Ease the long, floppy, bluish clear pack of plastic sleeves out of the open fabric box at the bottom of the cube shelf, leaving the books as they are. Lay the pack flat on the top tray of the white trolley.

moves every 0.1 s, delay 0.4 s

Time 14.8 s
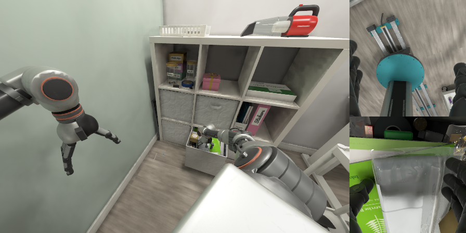C537 R566713422500600505401499515098t500442645i523558646m500557646r477557647e578609348 L431585312500600500573500569126t500576645i523426647m500426647r477426647e381552251

R497501501t500511500i500487500m500487500r500487500
R497501501500500499500t500511500i500488500m500488500r500488500
R497500501i500488500m500488500r500488500
R497500500t500506500i500488500m500488500r500488500
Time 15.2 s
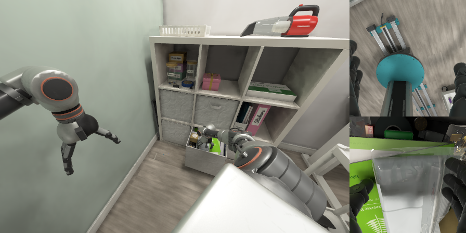C537 R566713422500600505401499515097t500442645i523557646m500557646r477557646e578609348 L431585312500600500573500569126t500576645i523426647m500426647r477426647e381552251

R497501500t500507500i500488500m500488500r500488500
R497501501t500509500i500488500m500488500r500488500
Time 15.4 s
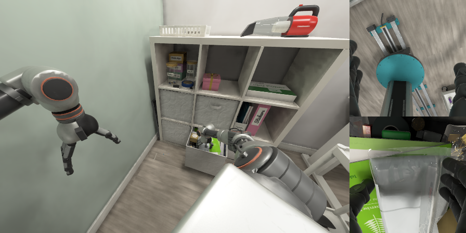C537 R565713423500600505401499515088t500446645i523552647m500551647r477551647e577610348 L431585312500600500573500569126t500576645i523426647m500426647r477426647e381552251

R497501501t500498500i500488500m500488500r500488500
R497501501i500488500m500488500r500488500
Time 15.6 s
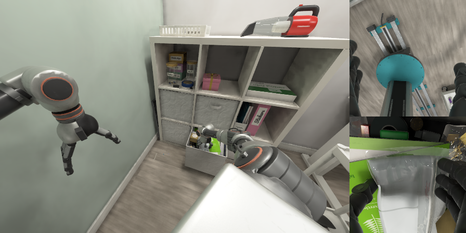C537 R564713423501600505401500515078t500450645i523546647m500546647r477546647e577610348 L431585312500600500573500569126t500576645i523426647m500426647r477426647e381552251

R497501500i500488500m500487500r500487500
R497501500i500487500m500487500r500487500
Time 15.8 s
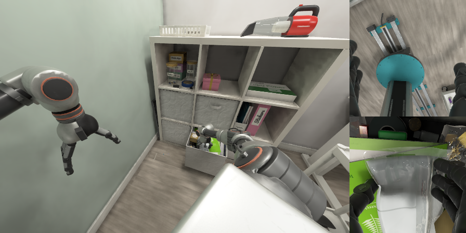C537 R563713423501600505401500515072t500450645i523541647m500540647r477540647e577610348 L431585312500600500573500569126t500576645i523426647m500426647r477426647e381552251

Ri500487499m500488499r500488499
Rt500513500i500496498m500496498r500496498
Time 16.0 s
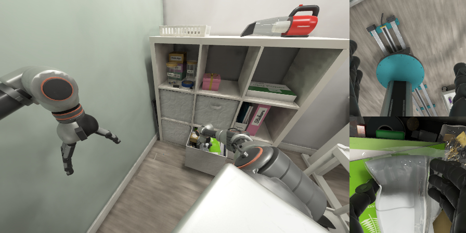C537 R563713423501600505401500515067t500450645i523535647m500534647r477534647e576610348 L431585312500600500573500569126t500576645i523426647m500426647r477426647e381552251

Rt500528498i500492497m500491496r500490496
Rt500541494i500487495m500485495r500485494
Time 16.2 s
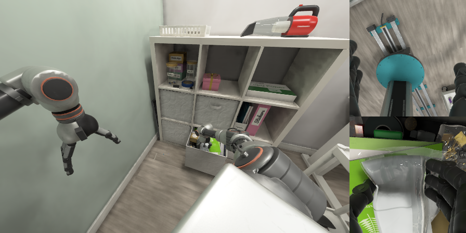C537 R562713423501600505401500515066t500446645i523531647m500530647r477530647e576610348 L431585312500600500573500569126t500576645i523426647m500426647r477426647e381552251

Rt500539492i500485495m500484495r500483494
Rt500533491i500484495m500483495r500483495
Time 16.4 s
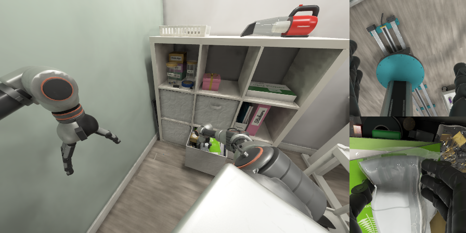C537 R562713423501600505401500515062t500445645i523524647m500524647r477525648e575610348 L431585312500600500573500569126t500576645i523426647m500426647r477426647e381552251

R500501500t500524492i500485497m500483496r500482496
Rt500516495i500487498m500485497r500483497
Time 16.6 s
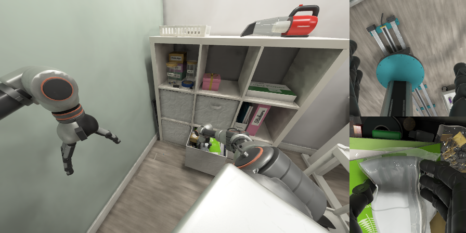C537 R562713423501600505401500515056t500450645i523525646m500524646r477524647e575610348 L431585312500600500573500569126t500576645i523426647m500426647r477426647e381552251

Rt500512496i500489499m500486497r500484497
Rt500513496i500490498m500485496r500485496
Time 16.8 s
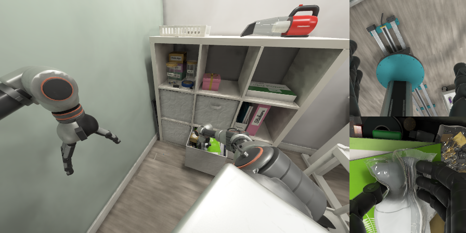C537 R561713423501600505401500515028t500471643i523517644m500517645r477518644e575610348 L431585312500600500573500569126t500576645i523426647m500426647r477426647e381552251

Rt500514495i500491498m500484495r500486496
R500499501t500515494i500491498m500484494r500487495
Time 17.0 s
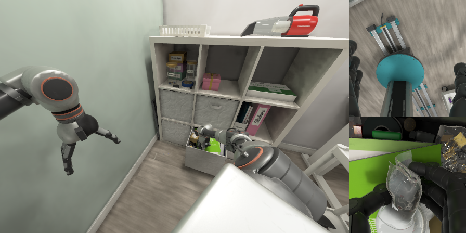C537 R562713423501600505401500515006t500485639i523508642m500509643r477510643e575610348 L431585312500600500573500569126t500576645i523426647m500426647r477426647e381552251

R500493502t500515493i500492498m500483493r500488495
R500487504t500516492i500492497m500482492r500488494
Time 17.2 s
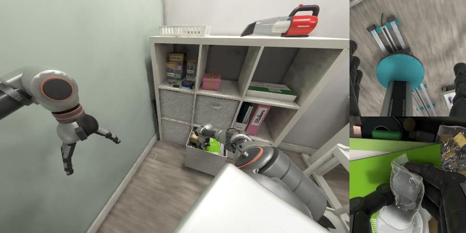C537 R561713423501600505401500515002t500487639i523503642m500507644r477505644e575610348 L431585312500600500573500569126t500576645i523426647m500426647r477426647e381552251

R501483506t500517493m500481492r500488495
R500481507i500492497
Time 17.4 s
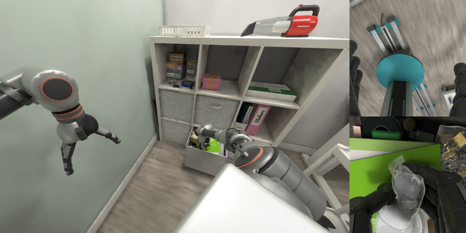C537 R561713423501600505401500515001t500487639i523499642m500506645r477501644e575610348 L431585312500600500573500569126t500576645i523426647m500426647r477426647e381552251

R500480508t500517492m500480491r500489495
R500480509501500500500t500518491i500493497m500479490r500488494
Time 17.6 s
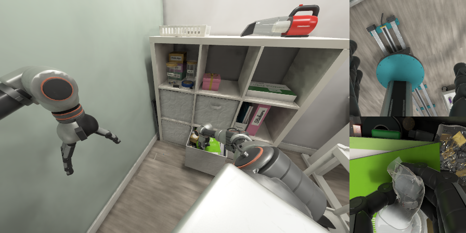C537 R561712424501600505401500515000t500488640i523497642m500506646r477499644e576610348 L431585312500600500573500569126t500576645i523426647m500426647r477426647e381552251

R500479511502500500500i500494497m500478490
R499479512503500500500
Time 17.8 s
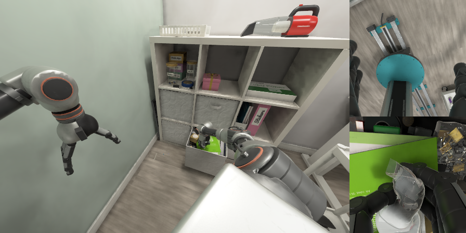C537 R561709425501600505401500515000t500488640i523497642m500506647r477497643e577608349 L431585312500600500573500569126t500576645i523426647m500426647r477426647e381552251

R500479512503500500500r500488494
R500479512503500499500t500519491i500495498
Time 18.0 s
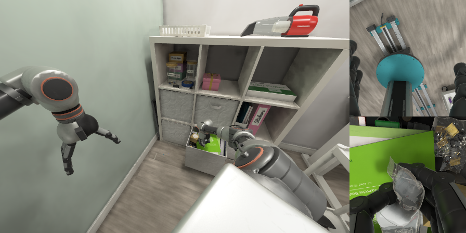C537 R562703427501600505401500515000t500489640i523493641m500506647r477497644e579605350 L431585312500600500573500569126t500576645i523426647m500426647r477426647e381552251

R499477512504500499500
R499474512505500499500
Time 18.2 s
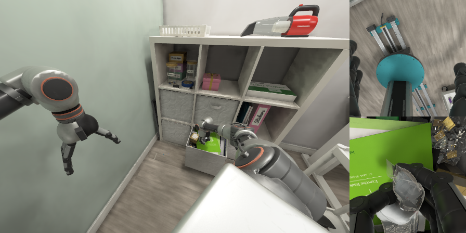C537 R561700429501600506401500515000t500489640i523492641m500506648r477496644e580604350 L431585312500600500573500569126t500576645i523426647m500426647r477426647e381552251

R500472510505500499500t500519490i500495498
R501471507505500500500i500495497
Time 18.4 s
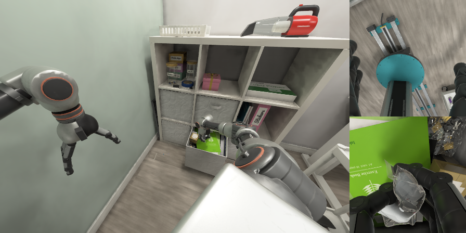C537 R561695431501600509401500515000t500489640i523492641m500506648r477496644e581602351 L431585312500600500573500569126t500576645i523426647m500426647r477426647e381552251

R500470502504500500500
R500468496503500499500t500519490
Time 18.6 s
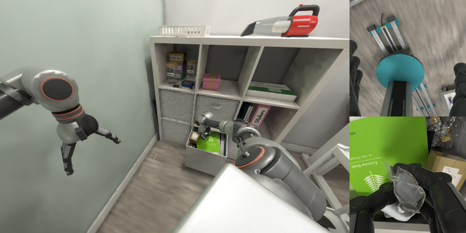C537 R561689435502599512401500515000t500489641i523491641m500506648r477496645e584598351 L431585312500600500573500569126t500576645i523426647m500426647r477426647e381552251

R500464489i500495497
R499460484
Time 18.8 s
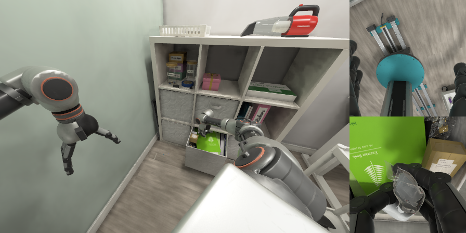C537 R561684437503599515401500515000t500489641i523491641m500506648r477496645e585597351 L431585312500600500573500569126t500576645i523426647m500426647r477426647e381552251

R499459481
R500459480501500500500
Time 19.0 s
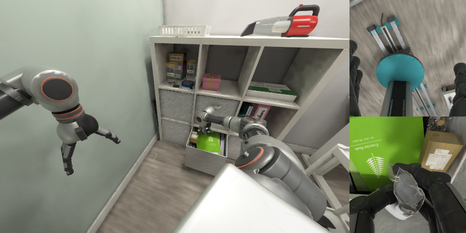C537 R561678437503598518401500515000t500490641i523491641m500506648r477495645e589593351 L431585312500600500573500569126t500576645i523426647m500426647r477426647e381552251

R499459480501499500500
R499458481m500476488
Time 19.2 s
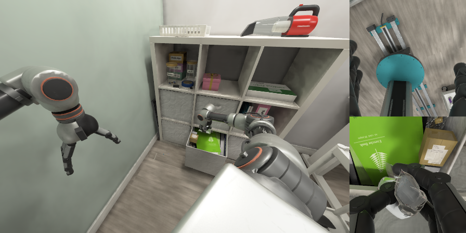C537 R561670435503598520401500515000t500490641i523490641m500506649r477495645e595587350 L431585312500600500573500569126t500576645i523426647m500426647r477426647e381552251

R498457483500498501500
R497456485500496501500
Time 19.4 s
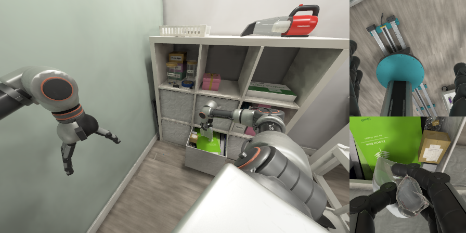C537 R561661431503598520401500515000t500490641i523489640m500507649r477495645e600578349 L431585312500600500573500569126t500576645i523426647m500426647r477426647e381552251

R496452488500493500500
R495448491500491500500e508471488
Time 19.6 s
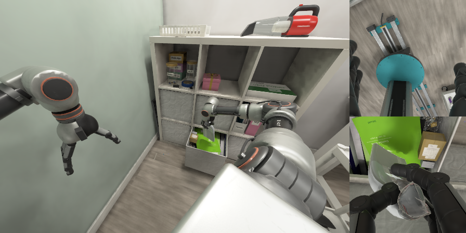C537 R561652427504598522401500515000t500494638i523488640m500508650r477495645e605568347 L431585312500600500573500569126t500576645i523426647m500426647r477426647e381552251

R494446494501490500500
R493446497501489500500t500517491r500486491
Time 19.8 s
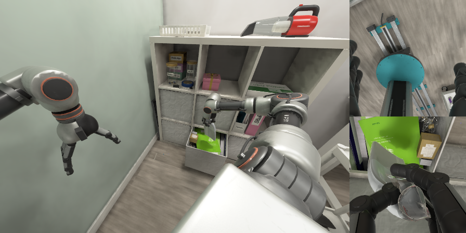C537 R560643423503597522401500513000t500493639i523488640m500508650r477496645e608558345 L431585312500600500573500569126t500576645i523426647m500426647r477426647e381552251

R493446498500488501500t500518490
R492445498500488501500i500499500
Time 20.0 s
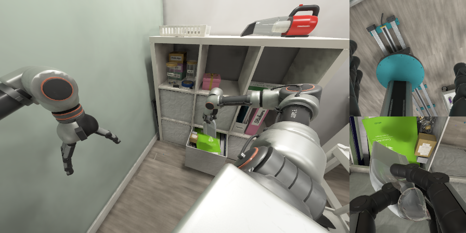C537 R559630419501597523400500507000t500493639i523488640m500509650r477498646e611547341 L431585312500600500573500569126t500576645i523426647m500426647r477426647e381552251

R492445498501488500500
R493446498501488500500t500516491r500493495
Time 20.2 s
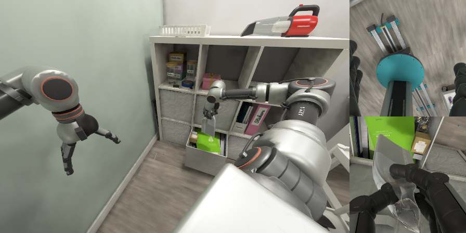C537 R558621418500597524400500501000t500491640i523487639m500508650r477498646e611544340 L431585312500600500573500569126t500576645i523426647m500426647r477426647e381552251

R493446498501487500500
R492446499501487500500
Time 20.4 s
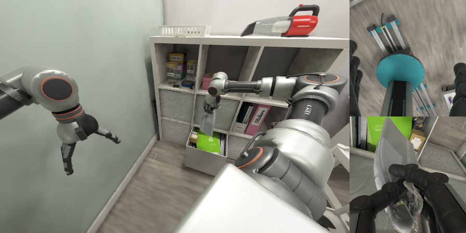C537 R556609418497597524400499492000t500493640i523486639m500508650r477494644e612541338 L431585312500600500573500569126t500576645i523426647m500426647r477426647e381552251

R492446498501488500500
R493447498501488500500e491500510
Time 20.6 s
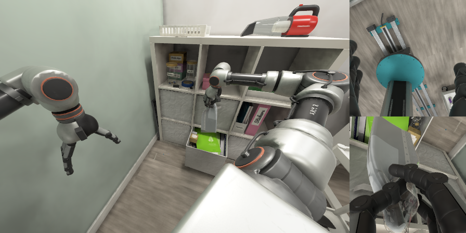C537 R555597417495597525401499483000t500494640i523486639m500509650r477492643e613539337 L431585312500600500573500569126t500576645i523426647m500426647r477426647e381552251

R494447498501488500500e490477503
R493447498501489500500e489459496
